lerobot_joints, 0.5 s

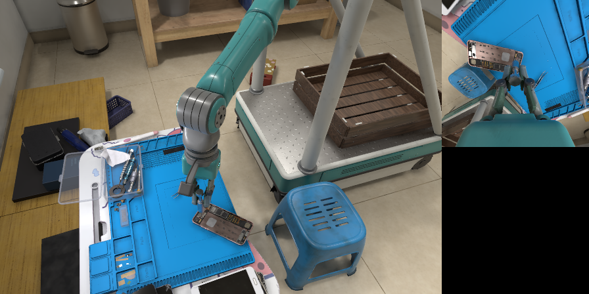R joints -46 32 49 2 -73 -14, 775 497 78, 7 12 -99, 86 -51 0, 14. Camera 859 896 673, -21 -66 -72, -95 30 1
{"j1.pos": -45.7, "j2.pos": 31.9, "j3.pos": 48.9, "j4.pos": 2.0, "j5.pos": -72.6, "j6.pos": -14.3, "grip.pos": 15}

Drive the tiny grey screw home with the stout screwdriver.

{"j1.pos": -47.1, "j2.pos": 31.7, "j3.pos": 49.0, "j4.pos": -1.5, "j5.pos": -72.2, "j6.pos": 10.7, "grip.pos": 5}
